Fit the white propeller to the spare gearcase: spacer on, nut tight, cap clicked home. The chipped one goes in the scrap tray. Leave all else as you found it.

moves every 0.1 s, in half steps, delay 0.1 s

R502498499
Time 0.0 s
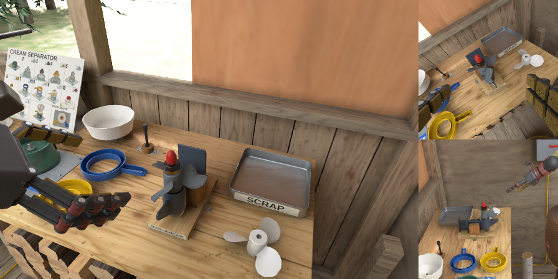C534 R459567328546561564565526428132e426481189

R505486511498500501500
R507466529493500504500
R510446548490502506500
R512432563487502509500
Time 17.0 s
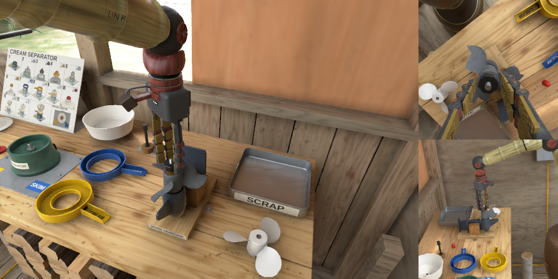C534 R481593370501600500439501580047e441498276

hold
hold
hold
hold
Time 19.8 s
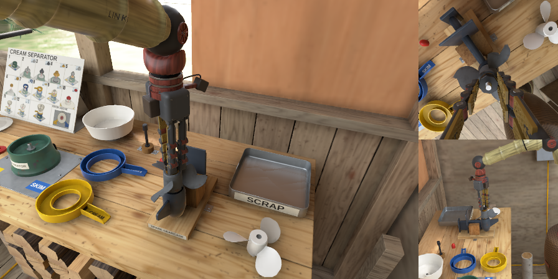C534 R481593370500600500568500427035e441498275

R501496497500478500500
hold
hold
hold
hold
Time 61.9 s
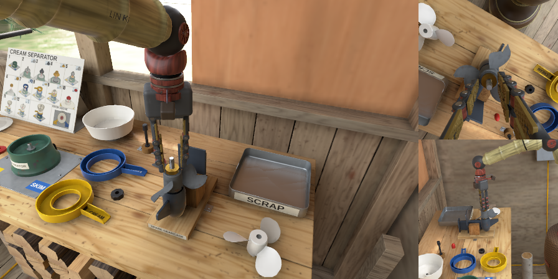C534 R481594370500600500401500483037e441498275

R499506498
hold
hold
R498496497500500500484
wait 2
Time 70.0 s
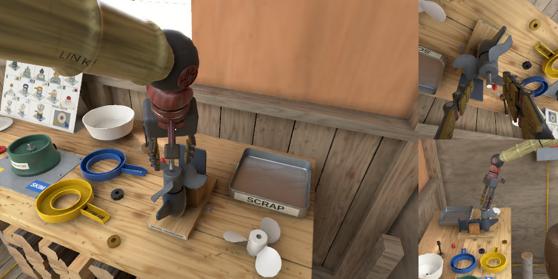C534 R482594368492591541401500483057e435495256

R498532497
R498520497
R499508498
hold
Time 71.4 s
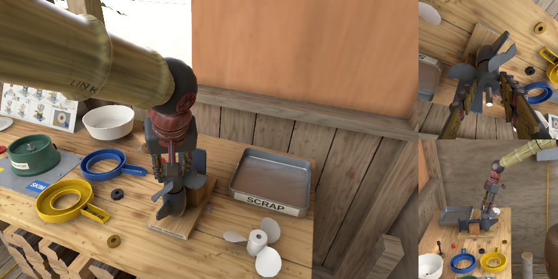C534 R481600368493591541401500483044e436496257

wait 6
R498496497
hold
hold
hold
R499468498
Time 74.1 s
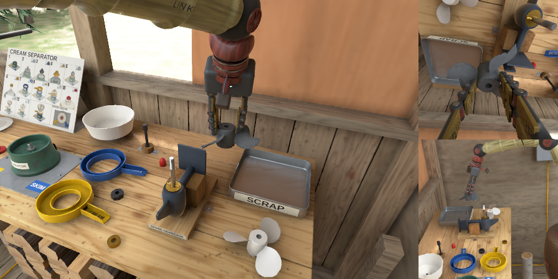C534 R518581388506593537402499519043e454501279

R579544542502526496500
R575550540503526498500
R574554538503524498500
R570560536502524496500
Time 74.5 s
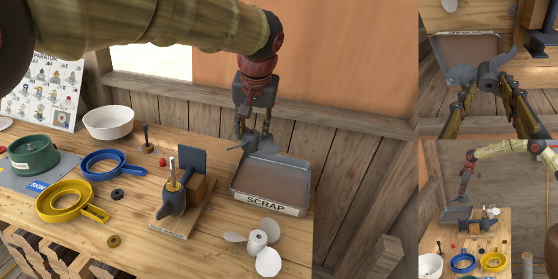C534 R535592397514592536407500537043e464510291

R564564533502524496500
R551568527503522498500
R536566520505520497500
R521554510505516497500
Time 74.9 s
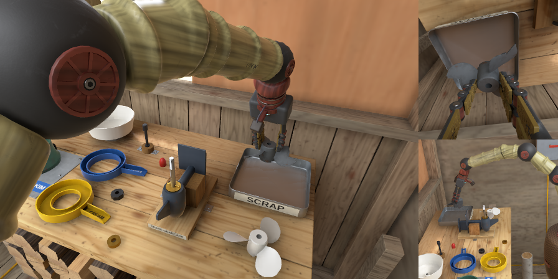C534 R548607404521592534415500552043e471519300

R507536503503512498500
R499514498
hold
hold
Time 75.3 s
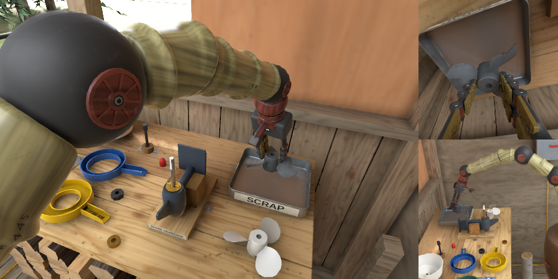C534 R550615405524591534418500558043e472521301

hold
R499518498
R499538498
R498552497
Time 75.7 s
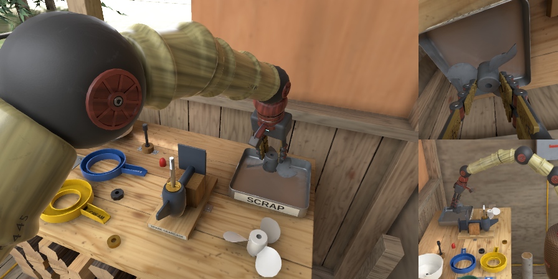C534 R550616406524591534418500558043e472521302

R497546499
R496534498
R495522496
R498512497
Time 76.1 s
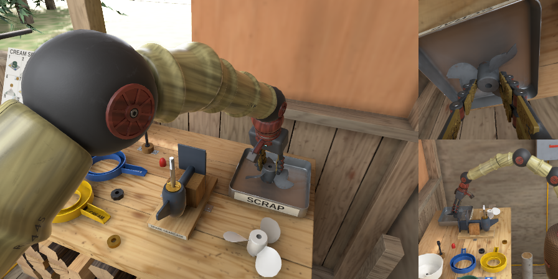C534 R550627406524591534418500558043e474525304

R498508497
R499504498
R499500498500500500514
hold
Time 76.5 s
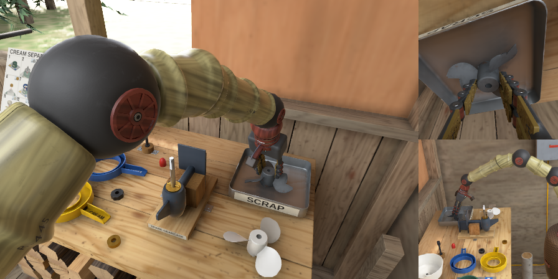C534 R550630405524591534418500558043e475526304

hold
hold
hold
hold
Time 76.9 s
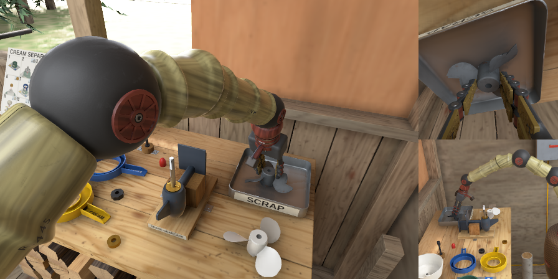C534 R551630406524591534418500558049e475526304

hold
hold
hold
hold
R498470497
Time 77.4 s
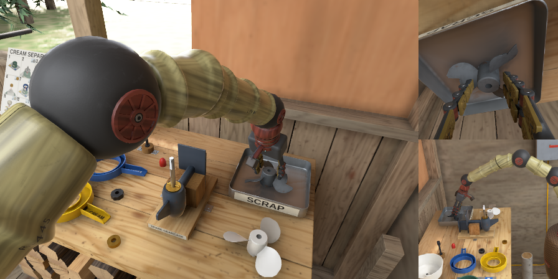C534 R550630406524591534418500558057e475526304

R495446492500502500500
R488438474500504500500
R480448451500506500500
R474458426500508500500
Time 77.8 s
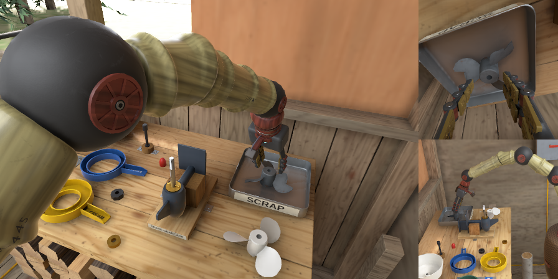C534 R548620400525591534420500560057e471519299

R469464411500510500500
R465470401498512501500
R463478398498512501500
R463484398498512501500
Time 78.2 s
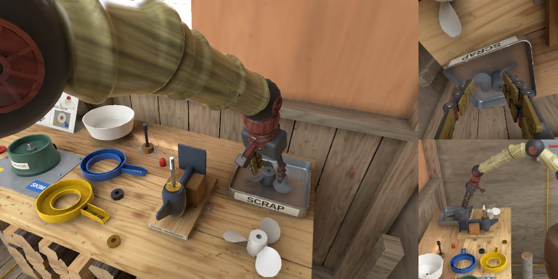C534 R542614380528591532425500566057e461508284

R462490396497512499500
R463494398497512499500
R463502398498512501500
R466508406500510500500
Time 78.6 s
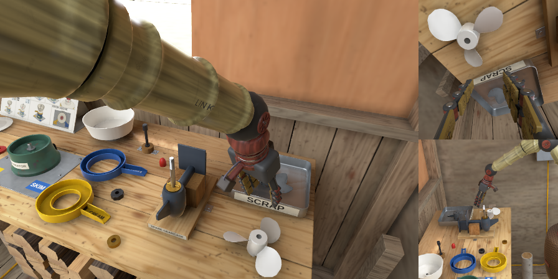C534 R535613361530591530430500571057e453502273

R469516415500510500500
R478524440498508501500
R487526465
R496516486498502501500
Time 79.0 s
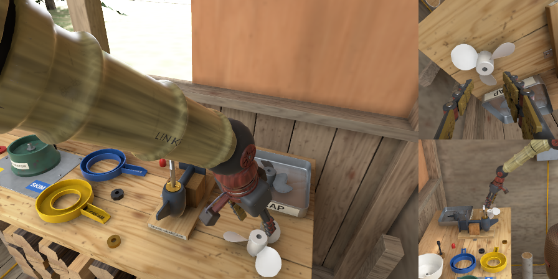C534 R529618345532590528435500576057e446499262

hold
hold
hold
hold
R500502500500508500500
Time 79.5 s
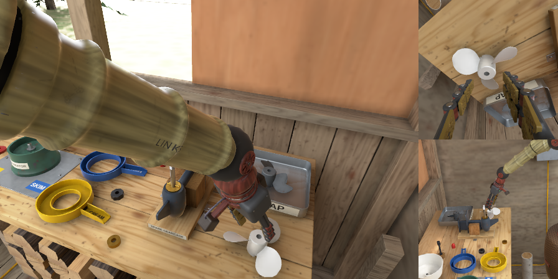C534 R529619345532591528435500576057e446499262

R503508501498518501500
R504512502498526501500
R505512504499530498500
R504514502499532498500
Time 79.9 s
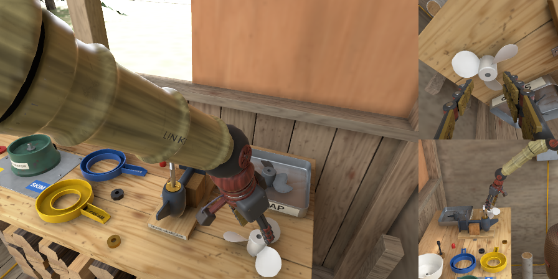C534 R530621346535591522447500585057e447500265

R506514501502530499500
R506514501502528499500
R504514502501524497500
R501518502501516497500
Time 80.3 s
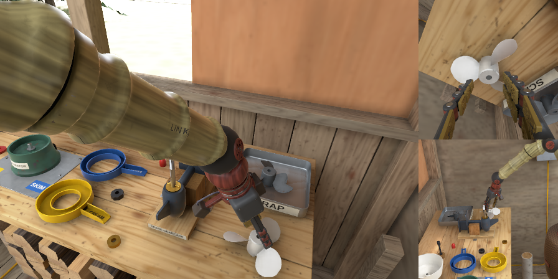C534 R532625347539591514466500594057e449503269

R499524498500508500500
R499518498500504500500
R499512498
R496506498
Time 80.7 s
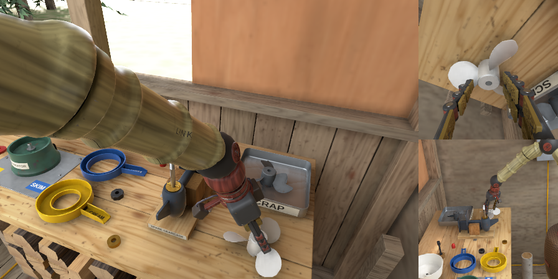C534 R532630347541591511472501596057e451506273

hold
hold
R499496498500500500460
R499496498500500500460
R499498498500500500460
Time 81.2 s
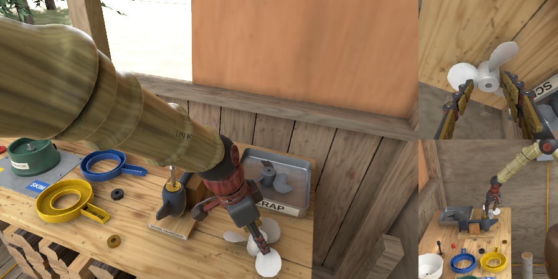C534 R532631347541591511472501596057e451506273

hold
hold
R499496498502500499460
R499496498502500499460
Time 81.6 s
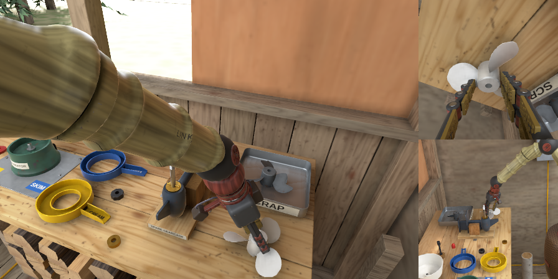C534 R532631347541591512472500596044e451506273

R498496497500500500460
R498496497500500500490
R499496498500500500490
R499496498500500500490
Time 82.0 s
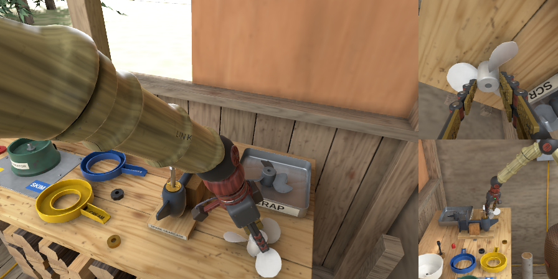C534 R532631347541591512472500596044e451506273

hold
hold
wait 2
R496472498498492501500
R494446499498484504500
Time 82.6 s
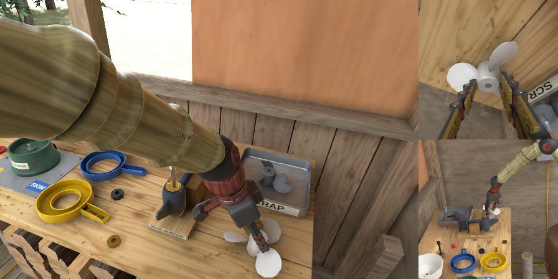C534 R532631347540591512471500596044e451506273

R491426501496476505500
R486418504494468506500
R481416507495464508500
R478416510497462507500
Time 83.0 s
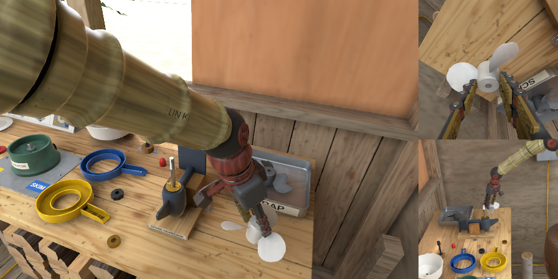C534 R529614348533593517450502587043e447500266

R471420511498462504500
R465422513498462504500
R460424516499462506500
R459426517500462504500
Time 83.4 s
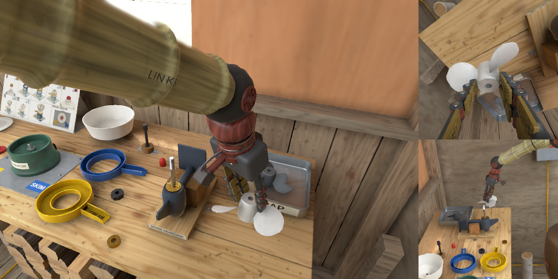C534 R523599351524594523428502569043e442496260

R455428519499462503500
R450432518499462503500
R446436520502462503500
R445438521504462502500
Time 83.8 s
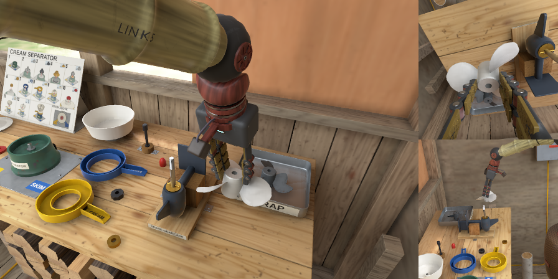C534 R514587354516595527413500549043e439494257

R441442523506462501500
R437446524506462501500
R435450525506464501500
R433454526507464500500
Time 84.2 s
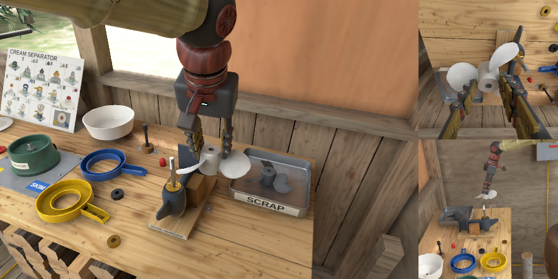C534 R502576360507594533403498524043e435493254

R430464528507462500500
R427474527509462499500
R437492524509468499500
R450510518507472500500
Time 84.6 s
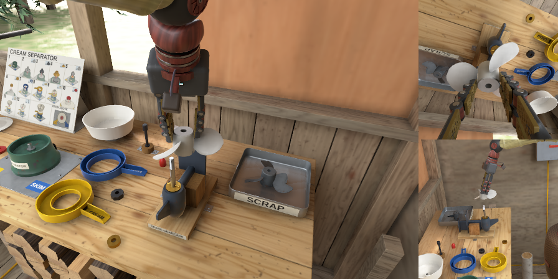C534 R486570366497592539400499494043e432492251

R469520511506478498500
R484522505504484500500
R494512499
hold
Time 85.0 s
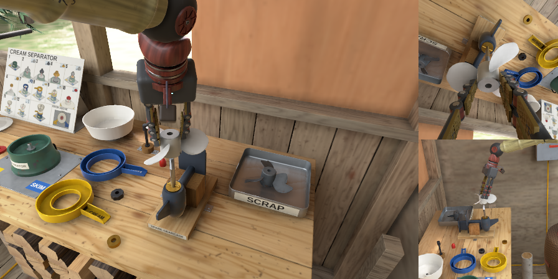C534 R481575368492591541402500482043e433493252

R499494498502500499500
hold
R498496497
hold
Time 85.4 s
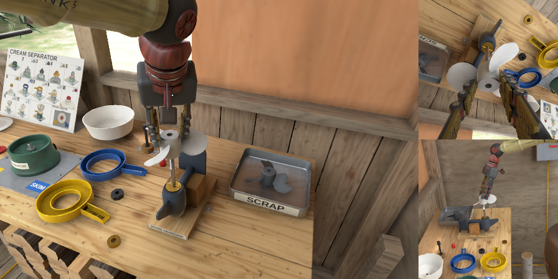C534 R481575368493591542402500482043e432493251

R501504497500498500500
R501510497500496500500
R501514497
R501510497
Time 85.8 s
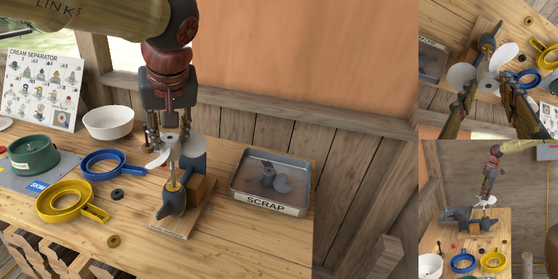C534 R481577368492591542402500480043e433493252

R498508497
R498506497
R498504497
hold
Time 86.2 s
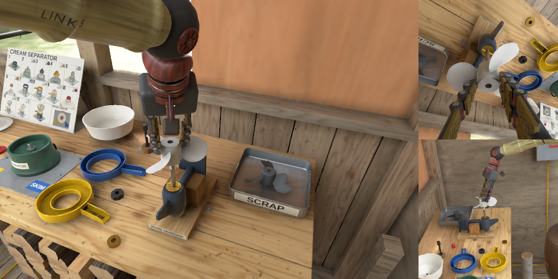C534 R481580368492591541402500480043e433493252

hold
hold
R501520497
R499546498
R499560498
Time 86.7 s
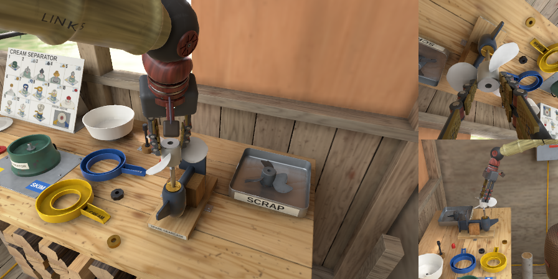C534 R481583368492591541402500480043e434494254

R499556498
R501548497
R499536498
R499522498
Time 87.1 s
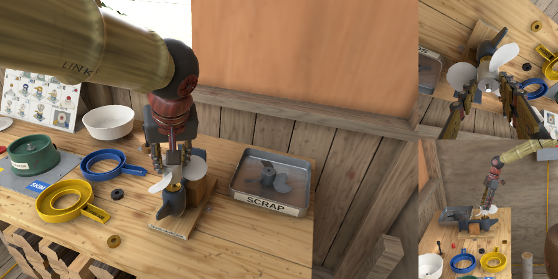C534 R481594368492591542402500480043e435495256

R499516498
R499510498
R499508498
hold
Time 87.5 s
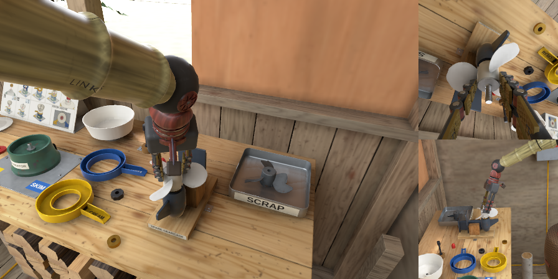C534 R481600368492591541402500480043e436496257

R499498498
hold
hold
R499498498500500500514
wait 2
